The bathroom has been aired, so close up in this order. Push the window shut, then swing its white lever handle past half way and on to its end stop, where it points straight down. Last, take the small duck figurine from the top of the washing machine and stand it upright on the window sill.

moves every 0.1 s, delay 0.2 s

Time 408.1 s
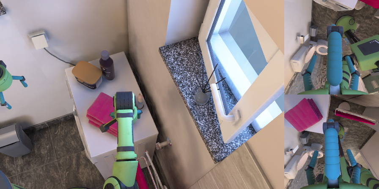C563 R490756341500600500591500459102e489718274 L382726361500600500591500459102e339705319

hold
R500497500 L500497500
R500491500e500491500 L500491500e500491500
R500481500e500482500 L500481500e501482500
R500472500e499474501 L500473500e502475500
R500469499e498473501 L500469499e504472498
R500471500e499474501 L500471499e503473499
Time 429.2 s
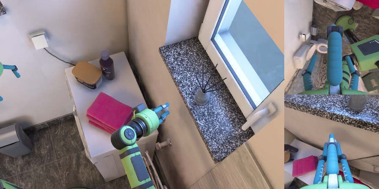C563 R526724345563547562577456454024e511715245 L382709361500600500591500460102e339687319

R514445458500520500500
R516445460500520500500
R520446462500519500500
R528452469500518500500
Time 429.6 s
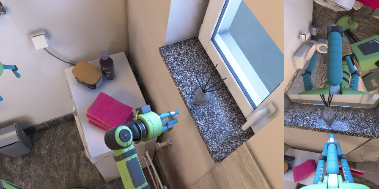C563 R531706330576547546565455438024e507709243 L383709361500600500591500459102e339687319

R540461481501515500500
R550475495501511500500
R556488508500506499500
R557498516
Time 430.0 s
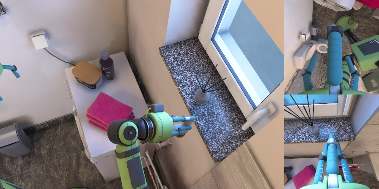C563 R541690320583548530552456427024e502703245 L382709361500600500591500460102e339687319

R556502520
R550506519
R541511517501500499500
R529516512
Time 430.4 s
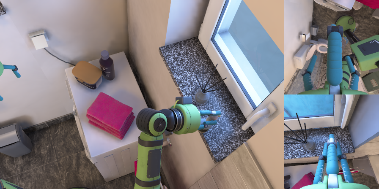C563 R561689325584548527549456425024e501703253 L383709361500600500591500459102e339687319

R516518507
R507515503
R501510501
hold
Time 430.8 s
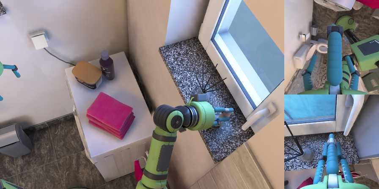C563 R570694328584547527549456425024e502706259 L382709361500600500591500459102e339687319

hold
hold
hold
R500500500500500500504
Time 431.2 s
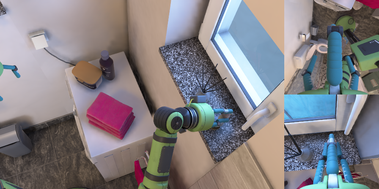C563 R570696328584547527549456425024e503707258 L382709361500600500591500459102e339687319

hold
R500499500500500500522
R500499500
hold
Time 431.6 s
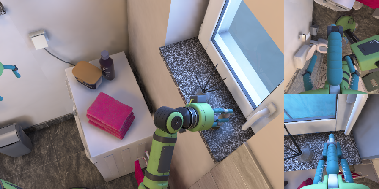C563 R570696328584547527549456425028e503707258 L382709361500600500591500459102e339687319

hold
R500500500500500500515
hold
hold
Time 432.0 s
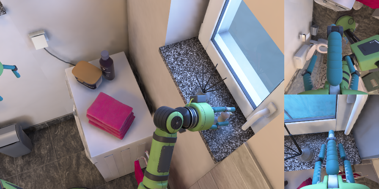C563 R570695329584547527549456425049e503707258 L382709361500600500591500459102e339687319

R500500500
R495498498
R486495495
R474491490500500500503
R465489487
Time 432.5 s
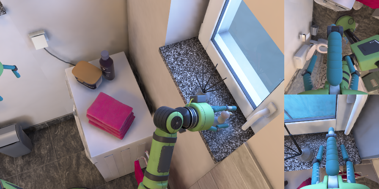C563 R570695328584547527549456425061e503707258 L382709361500600500591500459102e339687319

R457489484500500500517
R450492481
R445496479500500500519e496492475
R442499478
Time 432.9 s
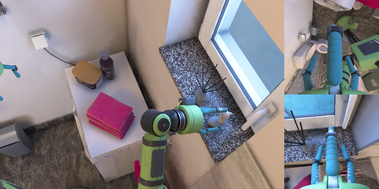C563 R560692325584547527549456425075e503705252 L382709361500600500591500459102e339687319

R445500479500500501514
R453500481
R466500486
R482500493499501501500
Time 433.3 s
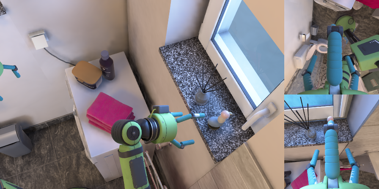C563 R540691318585546528549456425101e502703244 L382709361500600500591500459102e339687319

hold
hold
hold
R500500500
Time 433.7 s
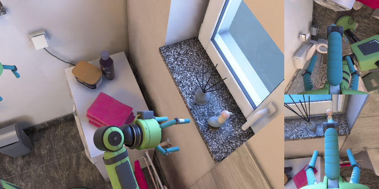C563 R531691314584546527549456424102e500701242 L382709361500600500591500459102e339687319

hold
hold
hold
hold
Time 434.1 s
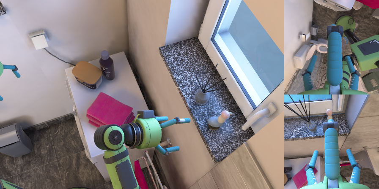C563 R532691314584547527549456424102e500701242 L382709361500600500591500459102e339687319

hold
hold
hold
hold
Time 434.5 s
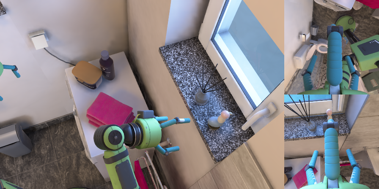C563 R532691314584547527549456424102e500701242 L382709361500600500591500459102e339687319

hold
hold
hold
hold
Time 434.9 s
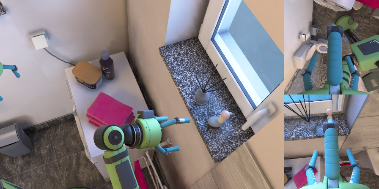C563 R532691314584547527549456424102e500701242 L382709361500600500591500459102e339687319

done
